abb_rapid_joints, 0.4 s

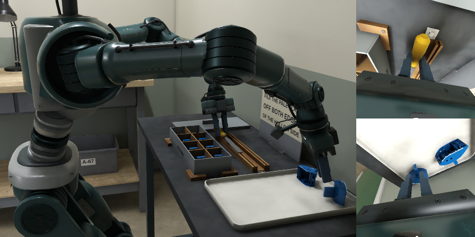R joints 103 43 -124 79 -92 56 -121, 597 -332 74, 30 -11 -95, 36 93 0, 19. L joints 101 30 -129 85 -56 41 123, 519 118 33, 5 -37 -93, 100 -2 6, 18. Torso joints 386. Base. Camera 42 -955 451, 27 92 -30, 96 -28 1
T_ROB_R: MoveAbsJ [102.6,43.4,-124.2,78.9,-92.4,56.2,-121.1], vmax, fine, tool0;
T_ROB_R: g_MoveTo 18.9;
T_ROB_L: MoveAbsJ [101.1,30.3,-129.5,85.4,-56.2,41.0,122.8], vmax, fine, tool0;
T_ROB_L: g_MoveTo 18.3;
Set_torso [385.7];
Set_base [0.0,0.0,0.0];

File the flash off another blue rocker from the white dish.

T_ROB_R: MoveAbsJ [96.7,40.5,-124.0,72.9,-92.9,52.2,-122.2], vmax, fine, tool0;
T_ROB_R: g_MoveTo 19.0;
T_ROB_L: MoveAbsJ [100.7,29.9,-129.7,85.1,-56.4,40.8,122.9], vmax, fine, tool0;
T_ROB_L: g_MoveTo 0.0;
Set_base [0.1,0.0,0.0];
